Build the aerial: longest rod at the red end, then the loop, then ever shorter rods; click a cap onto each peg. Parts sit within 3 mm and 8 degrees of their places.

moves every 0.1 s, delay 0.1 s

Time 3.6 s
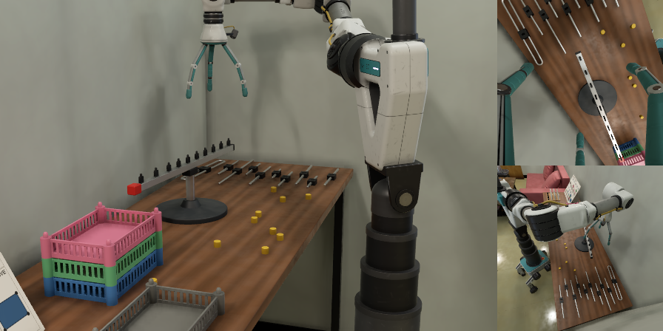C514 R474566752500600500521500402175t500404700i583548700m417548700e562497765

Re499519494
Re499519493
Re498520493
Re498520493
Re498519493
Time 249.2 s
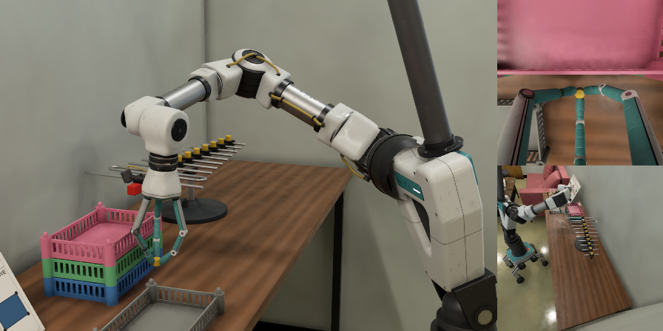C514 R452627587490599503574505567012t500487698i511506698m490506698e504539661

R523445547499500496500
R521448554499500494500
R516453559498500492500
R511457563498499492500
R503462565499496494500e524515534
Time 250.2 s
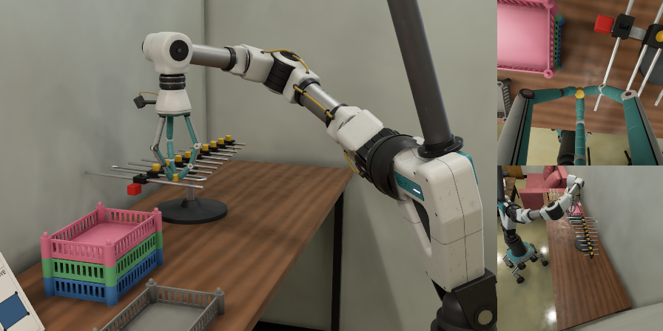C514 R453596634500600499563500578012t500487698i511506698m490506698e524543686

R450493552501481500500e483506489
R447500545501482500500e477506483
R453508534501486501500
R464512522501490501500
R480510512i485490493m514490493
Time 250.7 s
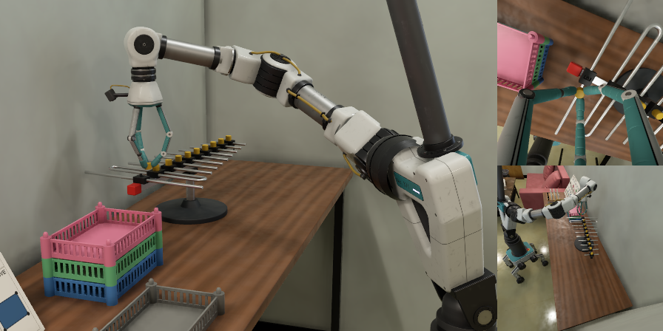C514 R435597651501600499544500590012t500487698i511506698m490506698e517545681

hold
R498501501
hold
R501499499500500501500
hold
hold
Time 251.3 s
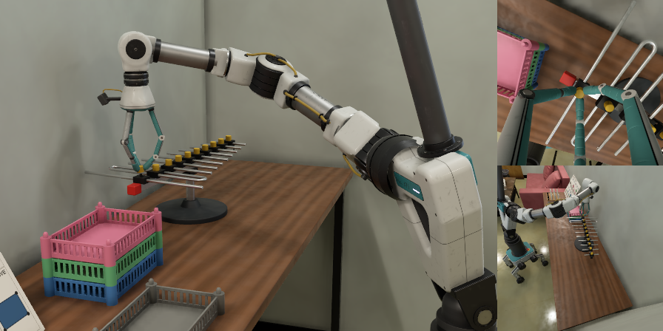C514 R432599653500600500542500591012t500486698i511506698m490505698e516545680

hold
R503499500500500503500
R504500501499500505500
R505502501499500505500
R504503500
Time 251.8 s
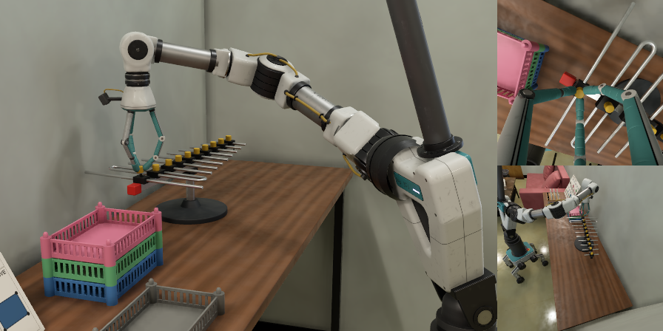C514 R432599653497600500542502591012t500486698i511506698m490505698e518546683

R502505499
R501505499
R502504499
hold
R501500499
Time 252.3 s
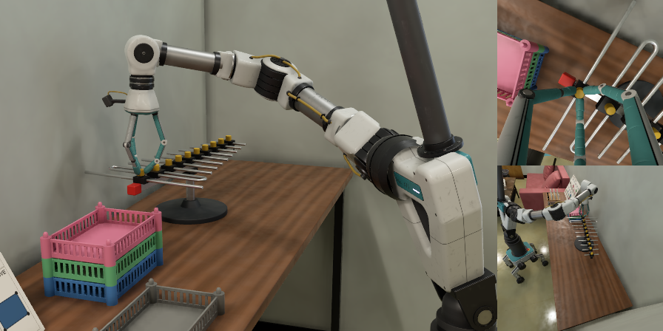C514 R432601653495600499542503591012t500486698i511506698m490505698e519547684

hold
hold
hold
hold
Rt500506498i492495497m507495497
Rt500501500i500500501m500500501
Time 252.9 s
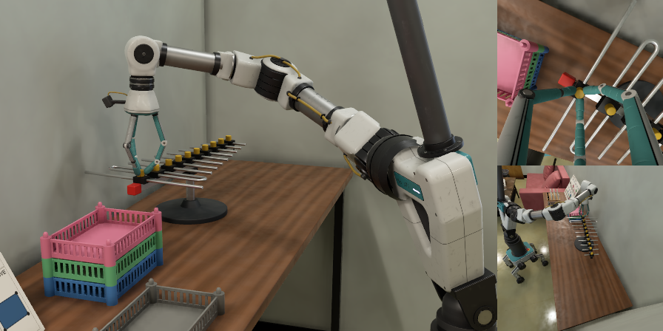C514 R432601653495600499542503591012t500486698i511506698m490505698e519547684

Rt500499500i501500500m499500500
Rt500499500i501500500m499500500
Rt500499500m500500499
hold
R501496499500500499500
R500491498501500496500
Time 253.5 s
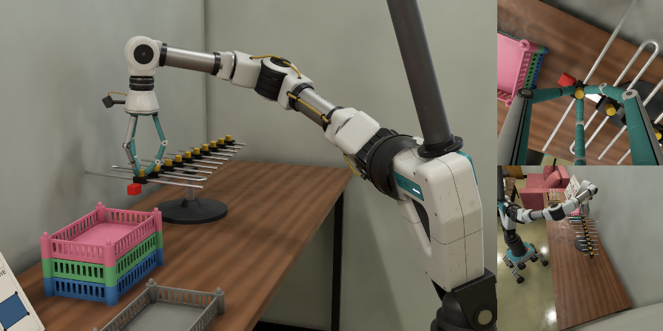C514 R432601653495600499542503591016t500484698i512507698m488506698e518547684

R499487498501500495500m500501501
R500486498t500504499i494497498m505498499
R501489498t500508497i489494496m510494496
R502493499t500505499i493496498m506496498
Rt500503500i495497499m504497499
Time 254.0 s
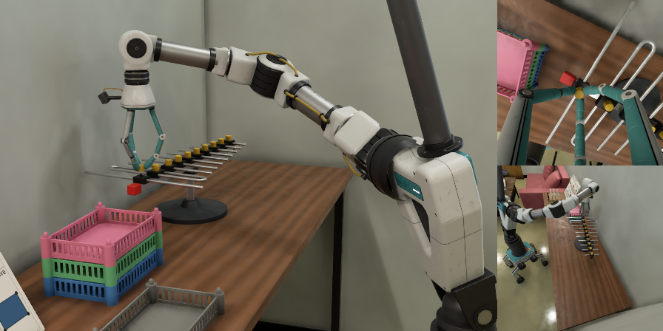C514 R432597653500600500543500591013t500486698i511506698m489506698e516545680

Ri496497499m504498499
Rt500507498i491495497m509495497
Rt500509497i489494496m511494496
R501499499i489493496
R501501499i489493495m511494495
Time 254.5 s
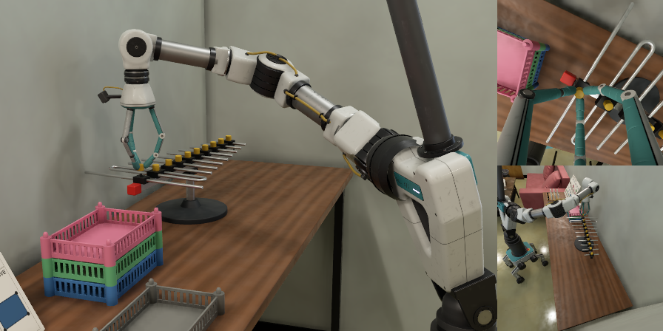C514 R432597653500600500543500591013t500486698i510506698m490506698e516544680

R501502499t500509497i488493495
Ri488492495
Rm512493496
Rt500510496i487492494m512493495
hold
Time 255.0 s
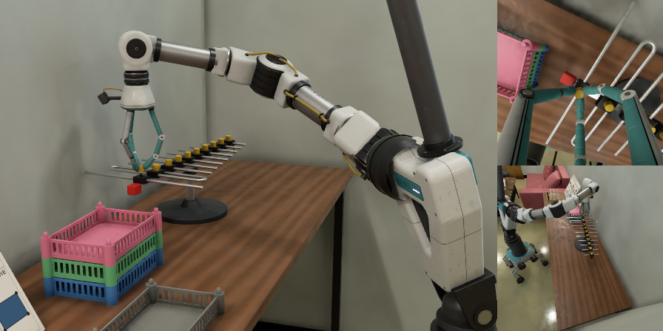C514 R432598653500600500542500591012t500486698i510506698m490506698e516545680

Ri486492494m513492495
Ri486491494
R502500500t500511496m514492494
R503504501
R503507502
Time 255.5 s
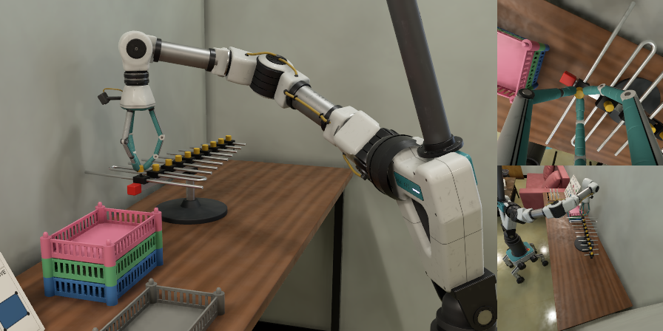C514 R432599653500600500542500591012t500487698i510506698m490506698e516545680

R503509502i485491494m514491494
R503509502
R503508502
hold
hold
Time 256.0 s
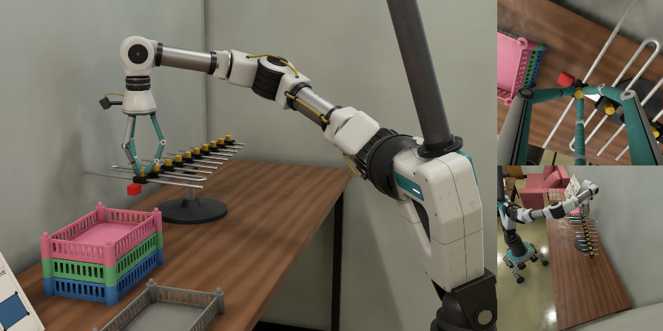C514 R433601653499600500542500591012t500485698i510505698m490505698e517546682

hold
R501506500t500516495i482489492m517491493
R500509499t500525490i470483484m529484485
R501511499t500528489i467481482m532482483
R501512500t500527489i467480482
R501513501
